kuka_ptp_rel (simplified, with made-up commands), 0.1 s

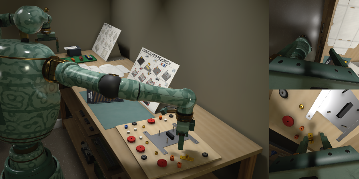R joints 80 105 -89 56 -101 93 -7, 203 -783 69, 1 2 -100, 95 32 1, 42. L joints 143 55 -118 108 149 -109 135, 463 285 239, 0 0 -100, 78 -62 0, 110. Torso joints 259. Base. Camera -669 -1092 720, 78 48 -41, 53 -85 1

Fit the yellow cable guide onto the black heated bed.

R: PTP_REL {A1 -0.25, A2 -1.26, A3 0.17, A4 -2.69, A5 0.09, A6 0.32, A7 -0.02}
